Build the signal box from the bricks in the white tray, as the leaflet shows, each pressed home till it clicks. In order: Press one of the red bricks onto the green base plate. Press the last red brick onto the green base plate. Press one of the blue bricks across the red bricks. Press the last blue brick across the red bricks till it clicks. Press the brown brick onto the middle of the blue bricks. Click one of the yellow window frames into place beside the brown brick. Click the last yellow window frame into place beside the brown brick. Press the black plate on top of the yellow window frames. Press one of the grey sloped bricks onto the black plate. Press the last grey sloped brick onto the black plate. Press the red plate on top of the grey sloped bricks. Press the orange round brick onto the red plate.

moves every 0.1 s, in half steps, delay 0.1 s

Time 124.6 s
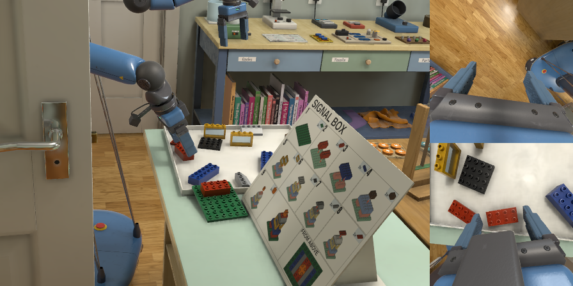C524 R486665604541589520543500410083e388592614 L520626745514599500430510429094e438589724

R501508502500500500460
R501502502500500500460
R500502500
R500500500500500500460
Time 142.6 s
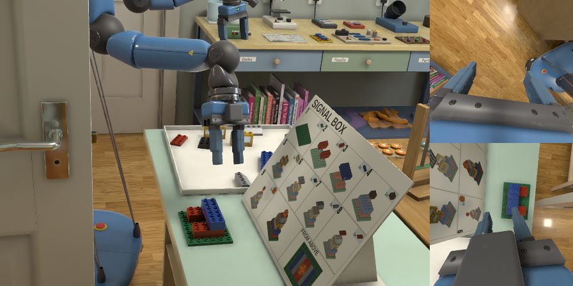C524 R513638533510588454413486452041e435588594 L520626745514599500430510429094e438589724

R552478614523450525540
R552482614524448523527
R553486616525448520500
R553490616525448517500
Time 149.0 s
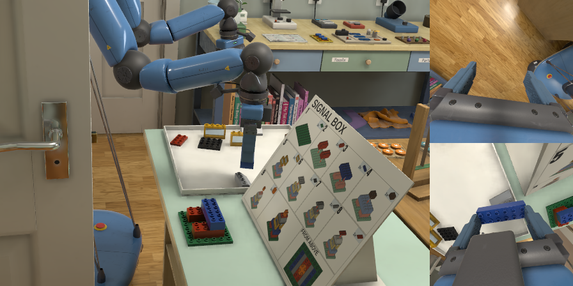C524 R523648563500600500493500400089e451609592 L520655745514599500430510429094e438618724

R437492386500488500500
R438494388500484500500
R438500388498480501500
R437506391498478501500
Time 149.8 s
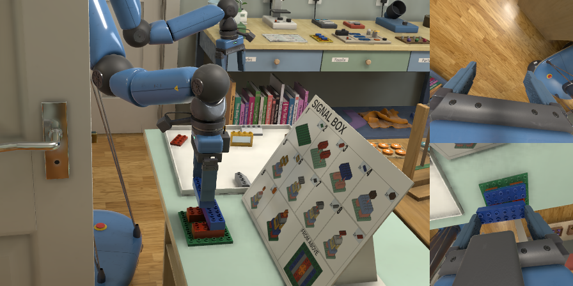C524 R497649517500600501519501402089e443607573 L520655745514599500430510429094e438618724

R492518488498496501500
R499512498
hold
hold
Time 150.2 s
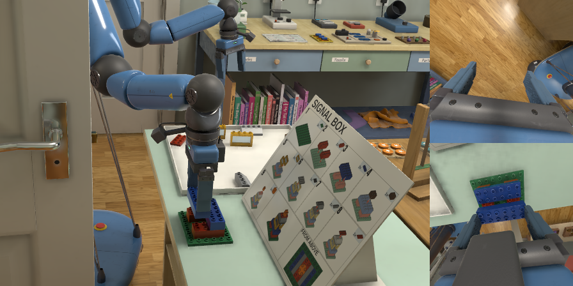C524 R496653514500600500522500402089e442607571 L520655745514599500430510429094e438618724

hold
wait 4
R497506502
R494512502
R496516500
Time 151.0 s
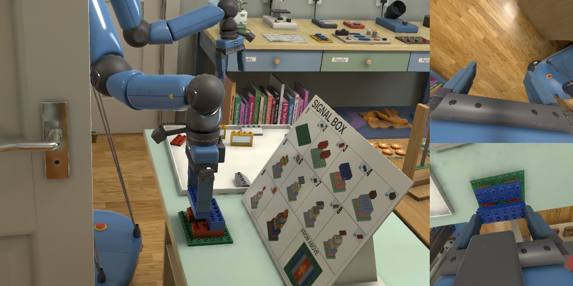C524 R496654515500600500522500402089e441607572 L520655745514599500430510429094e438618724

R500518500
R503518501
R506514501
R504510500
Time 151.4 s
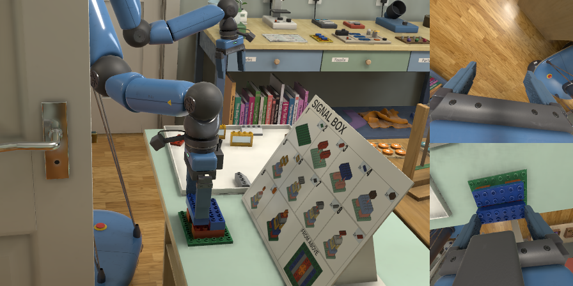C524 R496658515500600500522500402089e441608572 L520655745514599500430510429094e438618724

R502506499
R500506500
R498508501
R498508501
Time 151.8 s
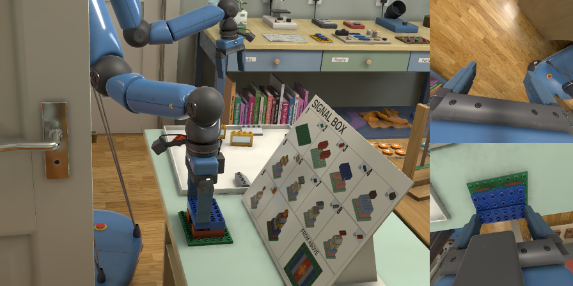C524 R496660515500600500522500402089e441608572 L520655745514599500430510429094e438618724

R498512501
R497520502
R497528502
R495534503502500503500
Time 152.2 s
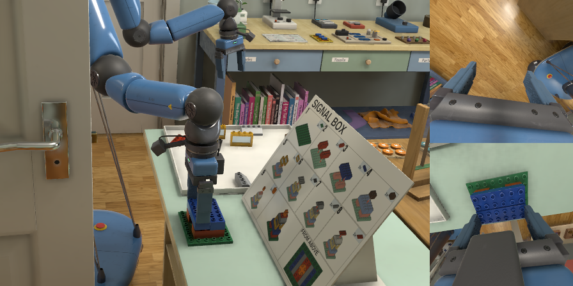C524 R496660515501600499522499402089e441608572 L520655745514599500430510429094e438618724

R495538503
R495540503
hold
hold
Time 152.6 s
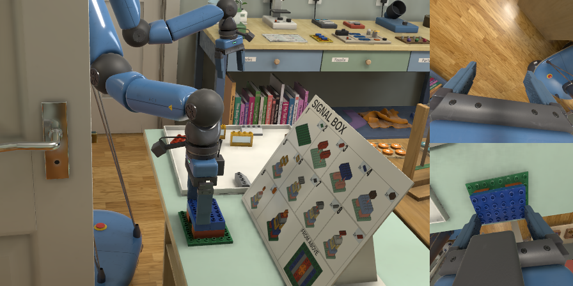C524 R496661515500600500522500402089e442607571 L520655746515599499430510429094e438618724

R497520502
R498506501501500502510
R498502501
R498502501500500500500
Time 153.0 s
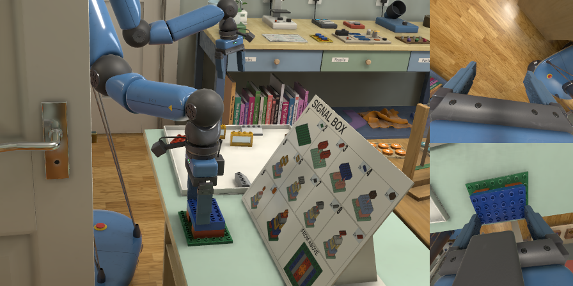C524 R496661515500600500522500402089e441608572 L520655745514599500430510429094e438618724

hold
hold
hold
hold
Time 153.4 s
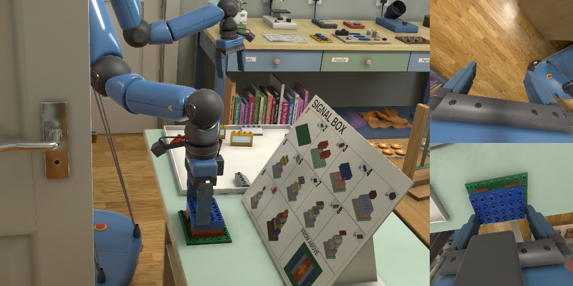C524 R496661515500600500522500402094e441608572 L520655745514599500430510429094e438618724

hold
R500494500
R502488499
R502482499
R500480500
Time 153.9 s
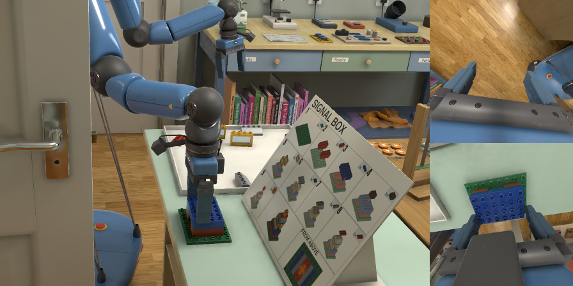C524 R496659515500600500522500402094e441608572 L520655745514599500430510429094e438618724

R497486499
hold
R500500500
hold
hold
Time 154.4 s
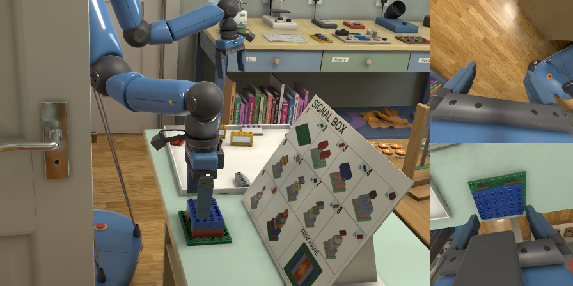C524 R496657515500600500522500402094e441608572 L520655745514599500430510429094e438618724

hold
R502484506
R507468515501500497500
R522462543502500492500
R535462573502500489500
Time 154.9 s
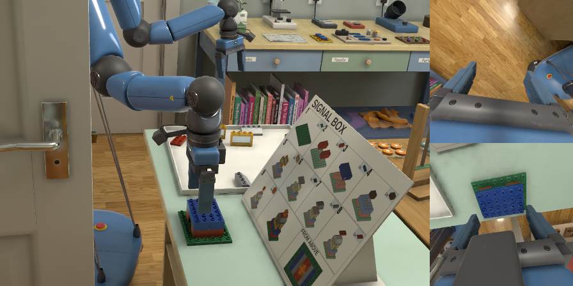C524 R497654516501600500522500402094e441608573 L520655745514599500430510429094e438618724

R548468597505498485500
R557476611504500481460
R558482617504500481460
R558488617506500480460
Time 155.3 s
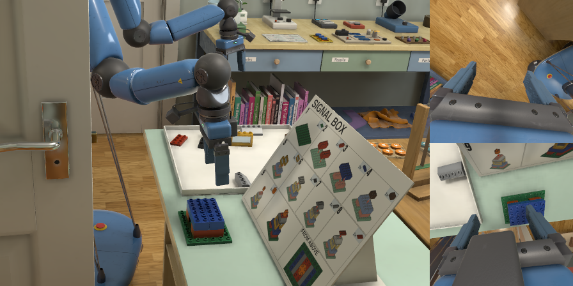C524 R507646536513599502522499403094e440612582 L520655745514599500430510429094e438618724

R558492617506500480500
R560496616506500480461
R561500618506500480500
R561502618506500480500
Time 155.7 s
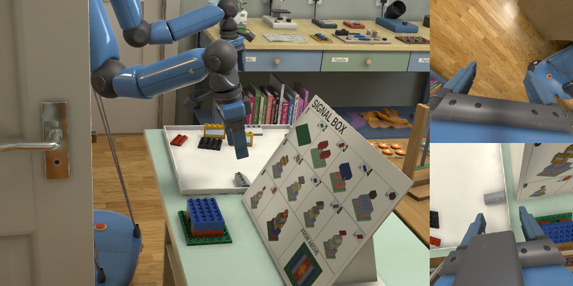C524 R520644563527596506522500402061e437616593 L520655745514599500430510429094e438618724

R561502618506500480500
R562504615504500481500
R562508615504498481500
R562512615505498478500
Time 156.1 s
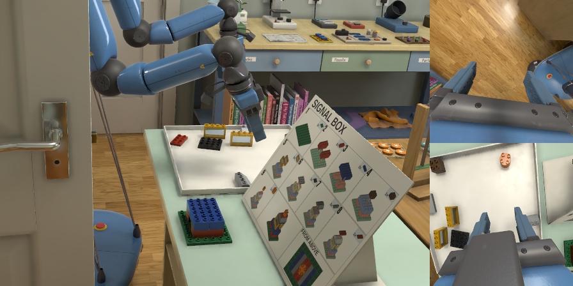C524 R533645589541591509522500402051e436618601 L520655745514599500430510429094e438618724

R563516614505500478500
R563518614504500481500
R564522611504500481500
R563530607504500481500
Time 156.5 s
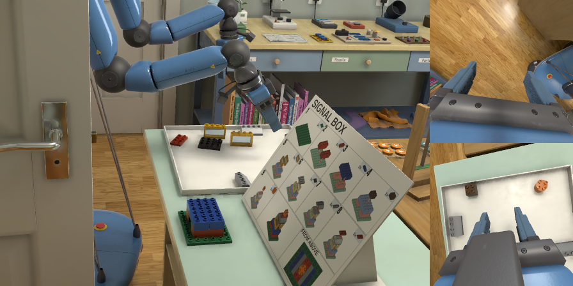C524 R547648615554583512523500403051e437618608 L520655745514599500430510429094e438618724

R559538593504500483500
R551542572503500486500
R535538544502500492500
R521530522
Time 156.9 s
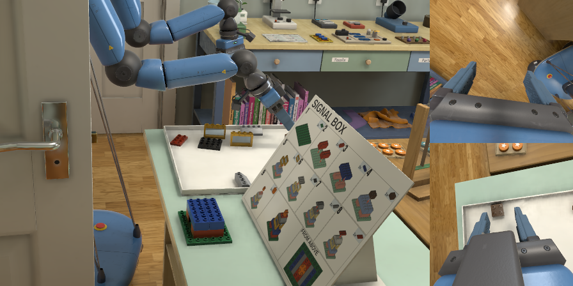C524 R559656636564576514522500403051e443615615 L520655745514599500430510429094e438618724

R512516507501500497500
hold
hold
hold
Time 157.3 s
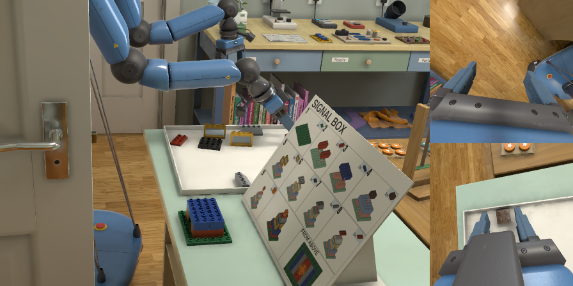C524 R562660639565574515522500403051e445614616 L520655745514599500430510429094e438618724

hold
hold
R501500497
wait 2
R500500500
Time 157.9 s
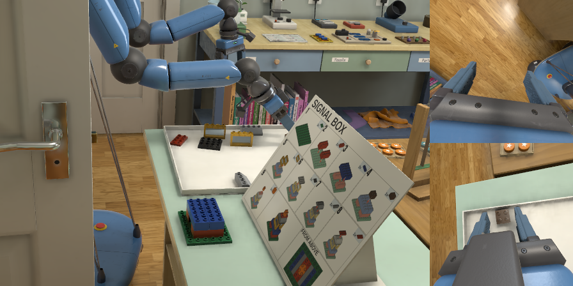C524 R562661638565574515522500403051e445614616 L520655745514599500430510429094e438618724

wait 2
R503506501
R506514501
R508520502
R508522502
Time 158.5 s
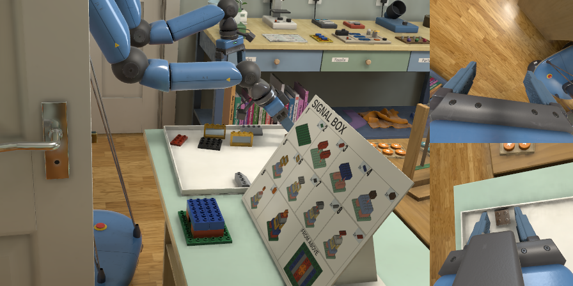C524 R563663639565574515522500403051e446613616 L520655745514599500430510429094e438618724

R508520502
R506516501500500500460
R503508501500500500460
R500502500500500500460
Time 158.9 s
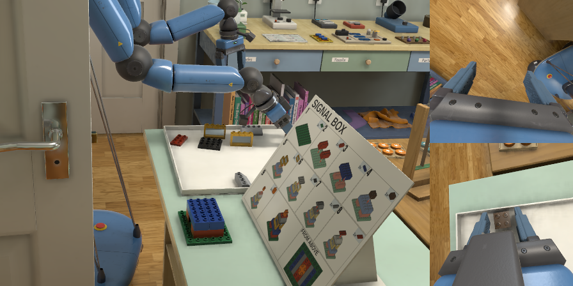C524 R565667639565574515522500403051e449612616 L520655745514599500430510429094e438618724

R500502500500500500460
R500500500500500500469
hold
hold
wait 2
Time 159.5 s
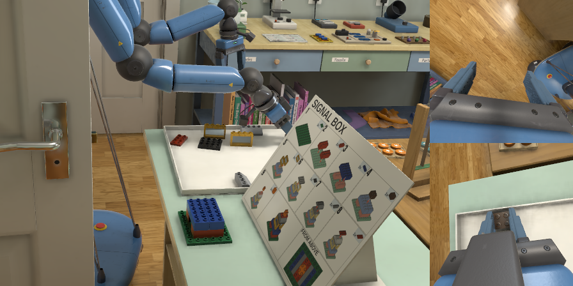C524 R565667639565574515523500403030e449612616 L520655745514599500430510429094e438618724

R497486502
R491470501
R484458482
R475452454
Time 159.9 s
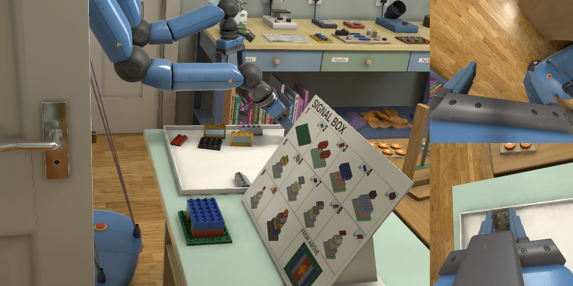C524 R564663639565574515523500403030e448613616 L520655745514599500430510429094e438618724

R462454422
R450462399
R443470389
R441476386
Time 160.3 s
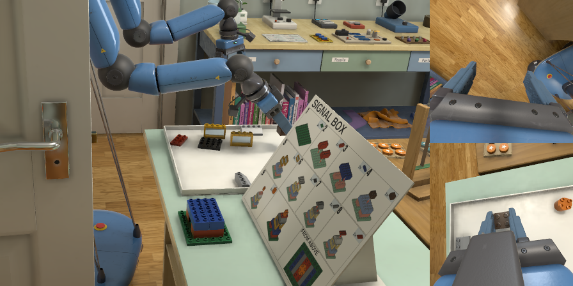C524 R555653620565574515523500403030e438617610 L520655745514599500430510429094e438618724

R440480384
R442484383500502500500
R441488381
R441492381
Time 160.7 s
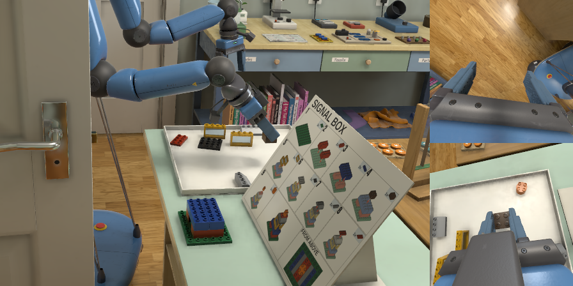C524 R542649594565574515522500402030e428620604 L520655745514599500430510429094e438618724

R441492381
R441494381
R441496381
R441496381
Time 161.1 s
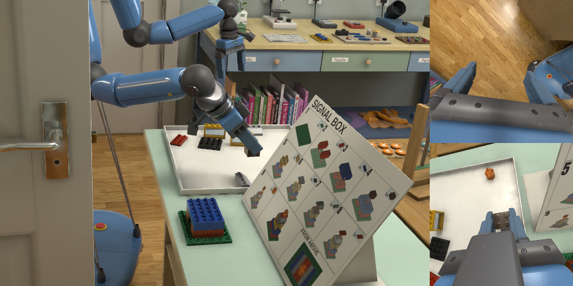C524 R528647568566574515522500402030e423621599 L520655745514599500430510429094e438618724

R441500381
R441502381
R441504381
R441508386
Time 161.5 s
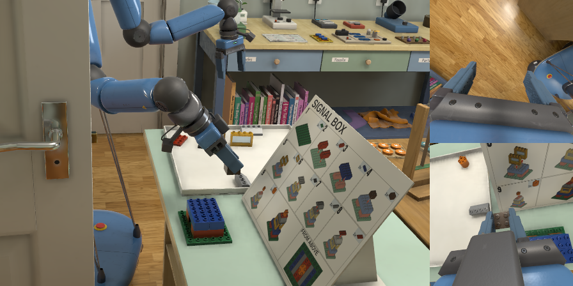C524 R515647541566574515522500402030e423620591 L520655745514599500430510429094e438618724

R447512394498502501500
R453516409
R467520438
R482520464
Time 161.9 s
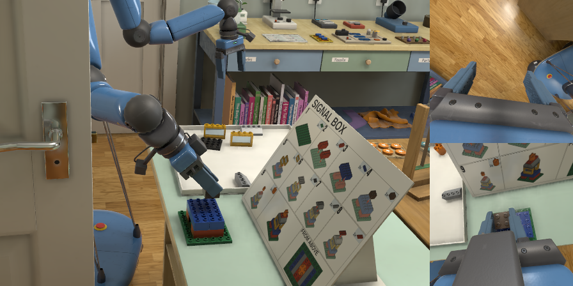C524 R504650519565574514521500402030e424616580 L520655745514599500430510429094e438618724

R493516485
R498510497
R500506500
hold
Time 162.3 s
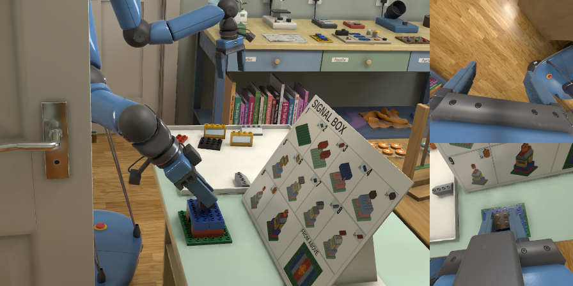C524 R503654516565575514521500402030e424615577 L520655745514599500430510429094e438618724

hold
hold
R499502503
R499506503
R499506503
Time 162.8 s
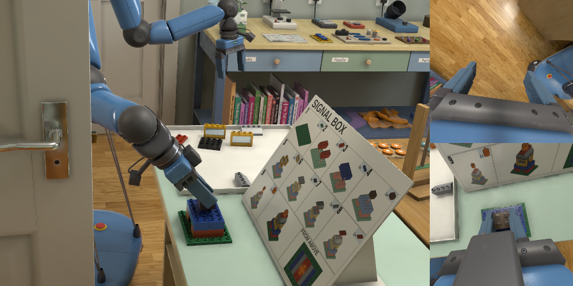C524 R503654516565575514521500402030e424616577 L520655745514599500430510429094e438618724

R500506500
R500506500
R500506500
R500510500
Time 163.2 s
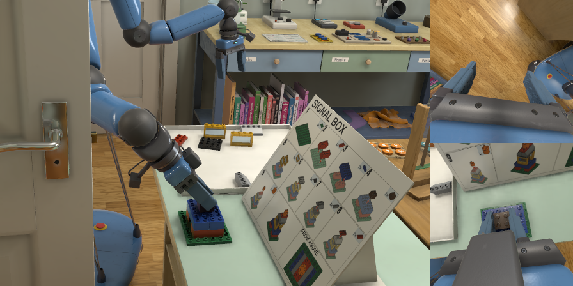C524 R503656517565575514521500402030e424616577 L520655745514599500430510429094e438618724

R500512500
R500516500501500502500
R500518500502500503500
R499522503
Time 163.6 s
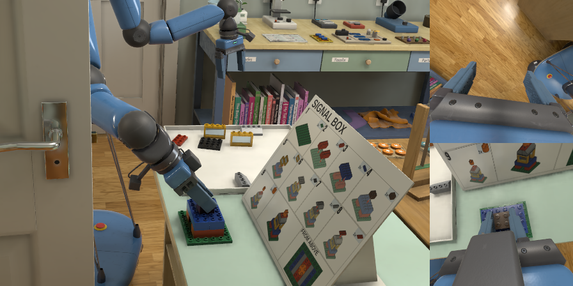C524 R503657517565574514521500402030e424615577 L520655745514599500430510429094e438618724

R499526503500500504500
R499528503
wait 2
R500514500501500502500
R500504500501500502511
